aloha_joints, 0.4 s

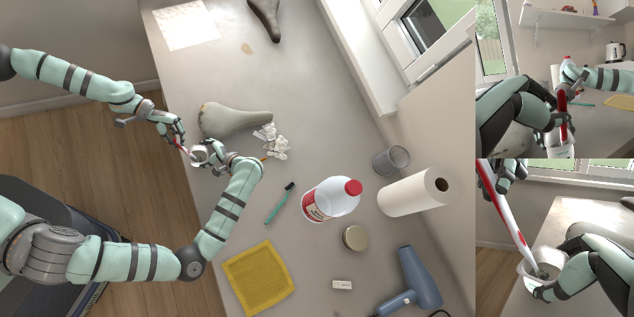R joints 38 66 0 78 142 -99 14, 546 -373 42, -32 54 -77, 86 52 0, 53, tips 13 7 105, 18 73 105, 3 73 105. L joints 119 12 -97 64 -137 -18 -71, 513 -312 143, -37 -70 -61, -55 69 -46, 0, tips 16 -30 104, 15 -47 105, 5 -38 53. Torso joints 94. Camera 226 -503 975, 37 3 -93, 44 -88 15
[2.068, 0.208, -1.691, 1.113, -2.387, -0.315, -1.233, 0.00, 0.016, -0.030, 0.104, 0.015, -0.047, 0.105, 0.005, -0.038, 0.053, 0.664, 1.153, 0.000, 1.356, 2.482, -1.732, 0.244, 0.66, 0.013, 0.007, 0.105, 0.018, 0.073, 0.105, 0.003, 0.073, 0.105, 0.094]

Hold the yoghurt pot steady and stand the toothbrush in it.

[1.985, 0.215, -1.627, 1.094, -2.434, -0.403, -1.369, 0.00, 0.018, -0.044, 0.099, 0.016, -0.033, 0.099, 0.005, -0.037, 0.053, 0.666, 1.153, -0.001, 1.354, 2.482, -1.732, 0.244, 0.48, 0.012, 0.012, 0.105, 0.018, 0.068, 0.105, 0.003, 0.073, 0.105, 0.094]
